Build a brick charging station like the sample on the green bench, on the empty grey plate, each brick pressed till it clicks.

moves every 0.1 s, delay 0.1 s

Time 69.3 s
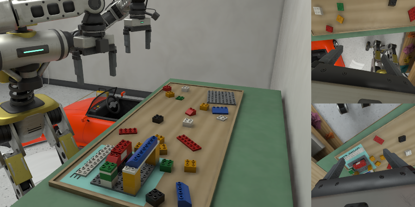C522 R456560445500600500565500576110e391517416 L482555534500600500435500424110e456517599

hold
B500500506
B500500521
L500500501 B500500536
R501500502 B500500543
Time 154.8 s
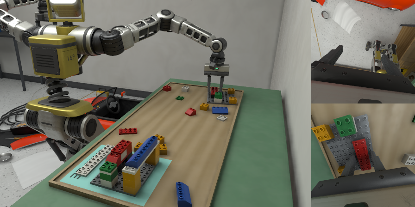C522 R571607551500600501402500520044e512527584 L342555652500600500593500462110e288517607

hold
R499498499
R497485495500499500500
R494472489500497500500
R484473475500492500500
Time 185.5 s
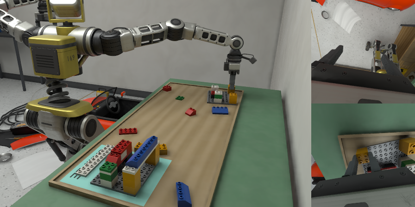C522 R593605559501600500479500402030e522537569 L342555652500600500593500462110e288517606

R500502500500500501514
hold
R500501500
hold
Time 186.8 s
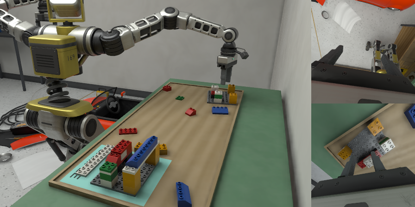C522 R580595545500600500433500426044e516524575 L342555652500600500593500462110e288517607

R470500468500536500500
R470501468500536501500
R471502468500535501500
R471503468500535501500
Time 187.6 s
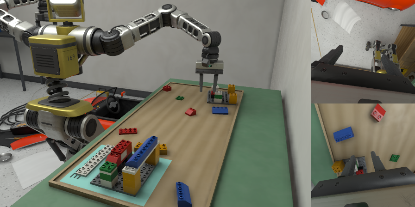C522 R554596518501600500402500521044e515521575 L342555652500600500593500462110e288517607

R471508469500535500500
R471511469499534500500
R474514472499531500500
R479516477500525501500
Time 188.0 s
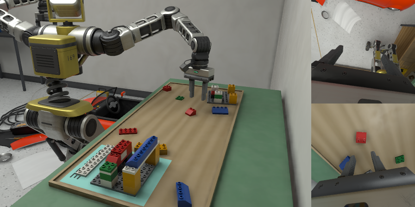C522 R540600503500600500430500571044e520525568 L342555652500600500593500462110e288517607

R488513487500515501500
R495508495
hold
hold
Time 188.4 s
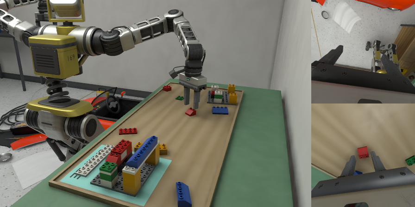C522 R536605499500600500445500583044e522526565 L342555652500600500593500462110e288517607

hold
R500508501
R500516501
R500516500
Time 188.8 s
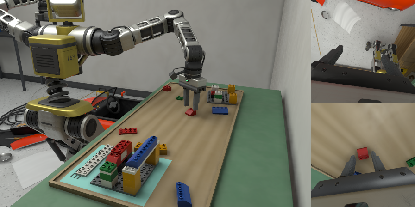C522 R536607499500600500444500583044e522527565 L342555652500600500593500462110e288517607

R501511500
R500506500
hold
hold
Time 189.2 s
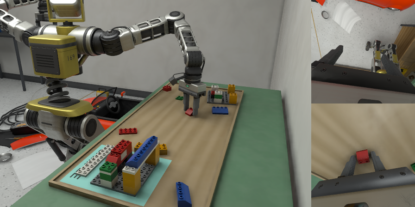C522 R536611499500600500444500583044e523528564 L342555652500600500593500462110e288517607

R500500500500500500460
R500500500500500500460
R500500500500500500467
hold
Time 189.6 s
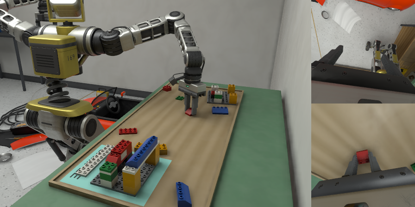C522 R536611499500600500444500583030e523528564 L342555652500600500593500462110e288517607

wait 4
R505487506500497500500
R511474514500493500500
R520470526500487500500
R526474535500483500500
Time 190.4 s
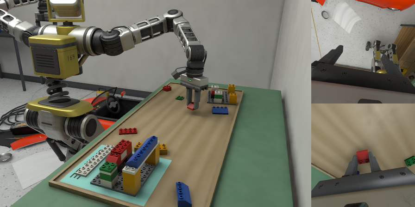C522 R539604503500600500438500579030e521526567 L342555652500600500593500462110e288517607

R530478541500480500500
R531481542501479500500
R532485542501478500500
R532489543500478500500
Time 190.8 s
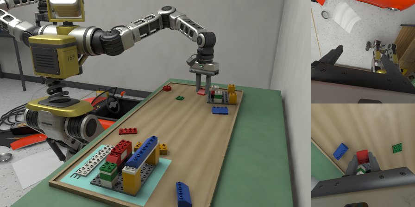C522 R553595522500600500416500554030e513523579 L342555652500600500593500462110e288517607

R533494544500478500500
R532501542500479499500
R526512534501483499500
R518519525501487500500
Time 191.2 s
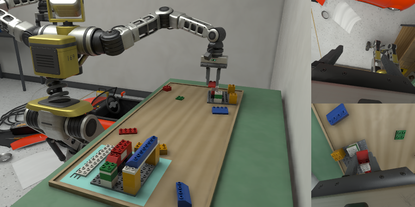C522 R565594537500600499404500529030e511524583 L342555652500600500593500462110e288517607

R510517513500493500500
R504510505
R501504501
R500502500
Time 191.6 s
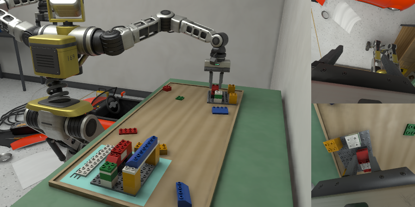C522 R569600542500600500402500520030e512528583 L342555652500600500593500462110e288517607

hold
R499501499
hold
R500500500
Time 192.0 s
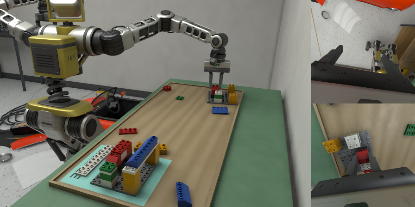C522 R569600542500600500402500521030e512528583 L342555652500600500593500462110e288517607

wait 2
R500501501
R501503502501500500500
R501503502
R500503501
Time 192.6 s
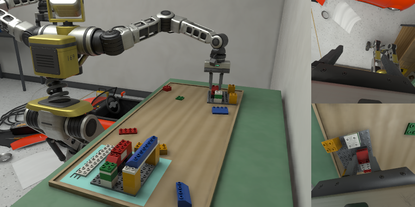C522 R569601543500600500402500521030e512528583 L342555652500600500593500462110e288517607

R500503500
R500505500
R500510500
R500515500
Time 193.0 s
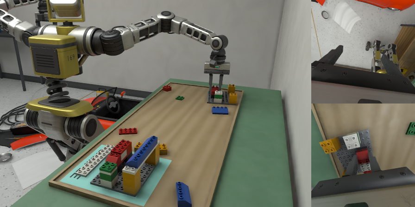C522 R569603543500600500402500521030e513529583 L342555652500600500593500462110e288517607

R500515500
hold
R500508500
R500503500
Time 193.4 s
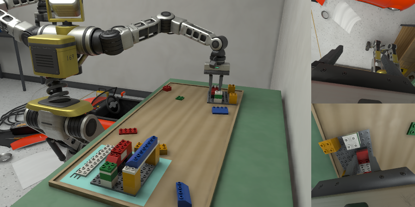C522 R569603543500600500402500521030e513530583 L342555652500600500593500462110e288517607

R500501500
hold
hold
R500501500500500500514
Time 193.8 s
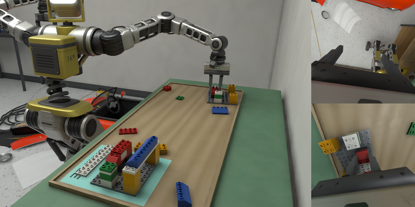C522 R569603543500600500402500521030e513530583 L342555652500600500593500462110e288517607

hold
hold
hold
R499497500
R498486501499501500500e496490501
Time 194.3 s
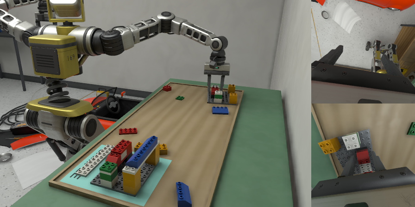C522 R569603543500600500402500521044e513529584 L342555652500600500593500462110e288517607

R493475504498502501500
R479477512495507502500
R464487520491513502500
R456496524489515503500
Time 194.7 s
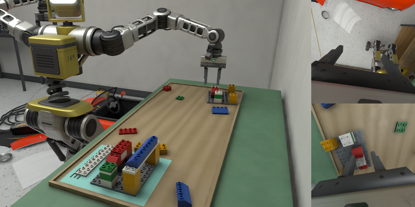C522 R563595546498600495404499528044e508525587 L342555652500600500593500462110e288517607

R455500524489515504500
R455503524490516505500
R454504524490516506500
R454505525490515507500
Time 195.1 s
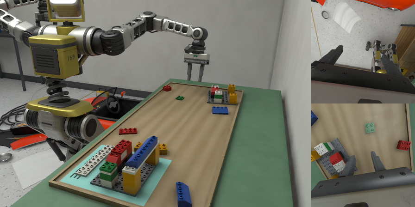C522 R542596558488597480414500551044e486532606 L342555652500600500593500462110e288517607

R454507525491515507500
R455509525491515508500e467513513
R456510524492515508500e469511510
R462513521493513507500e475510507
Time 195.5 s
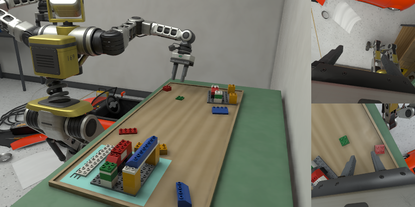C522 R525598568475593472425500567044e475536611 L342555652500600500593500462110e288517607

R470514516495510506500
R483511510497506504500
R494506504
R499503501
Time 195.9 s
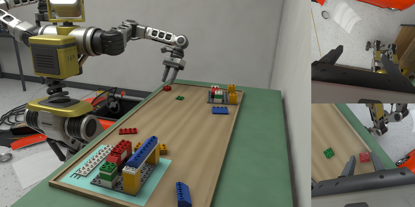C522 R514603574465589469434500575044e467541613 L342555652500600500593500462110e288517607

R500501500
hold
hold
R501508500
R501516500
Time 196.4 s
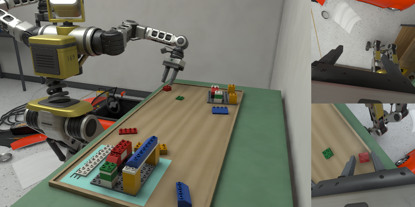C522 R514604574465589470434500575044e466541613 L342555652500600500593500462110e288517607

R501516500
R501511500
R500506500
hold
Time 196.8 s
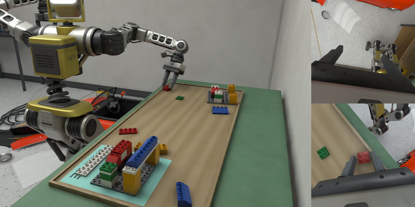C522 R514610574465589470434500575044e467545613 L342555652500600500593500462110e288517607

hold
R500500500500500500460
R500500500500500500460
R500500500500500500460
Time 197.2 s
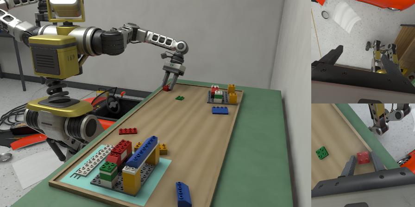C522 R514610574465589470434500575030e467545613 L342555652500600500593500462110e288517607

R500500500500500500490
R500500500500500500490
R500500500500500500490
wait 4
R509486498500497500500
R520473495500493500500
R534470491500489500500
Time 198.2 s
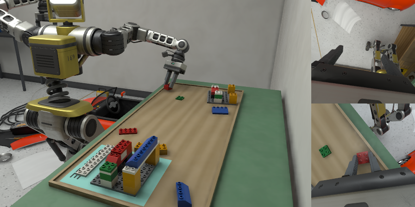C522 R517606573466589469432500573030e468544613 L342555652500600500593500462110e288517607

R546474488500486500500
R553478486500483500500e536490488
R555481485500482499500e537489485
R555485486500482499500
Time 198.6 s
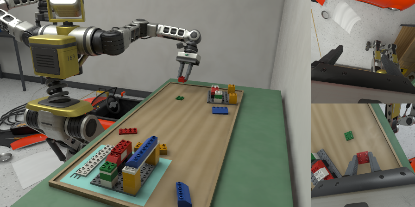C522 R536595568473589462418499557030e480539610 L342555652500600500593500462110e288517607

R556489486500482499500
R558495486500482500500
R556502486500482500500
R546512489500485499500
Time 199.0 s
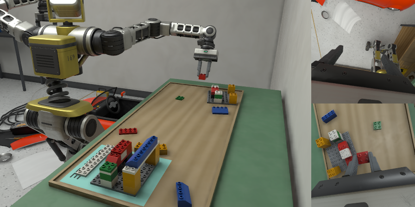C522 R563592561485588456405499531030e501539598 L342555652500600500593500462110e288517607

R534520493501489499500
R519519496501493499500
R507512499
R501505501
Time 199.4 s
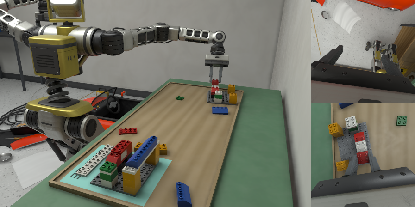C522 R573598558491589455402500520030e507543593 L342555652500600500593500462110e288517607

R499502501
hold
R500501500
hold
hold
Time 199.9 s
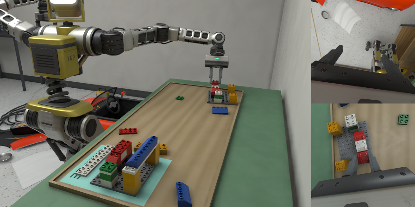C522 R572599559491589455402500520030e506543594 L342555652500600500593500462110e288517607

hold
R499502498
R499504497
R499504498
R500503499
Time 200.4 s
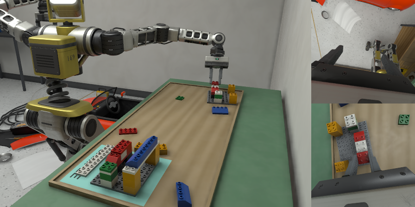C522 R572600558491589455402500520030e506544594 L342555652500600500593500462110e288517607

R500503500
R500505500
R500510499
R500514498
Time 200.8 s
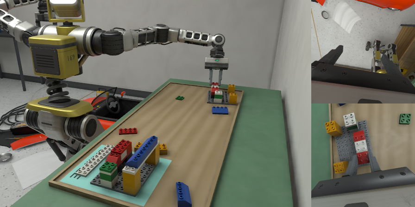C522 R572601558491589455402500520030e506545594 L342555652500600500593500462110e288517607

R500514497
hold
R500508499
R500503500
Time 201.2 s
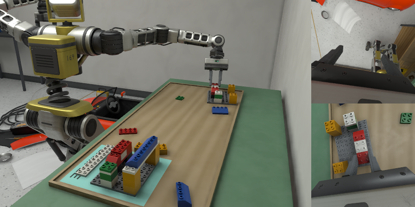C522 R572602558491589455402501520030e507545593 L342555652500600500593500462110e288517607

R500502500
R500502500
hold
hold
R500502500500501501514
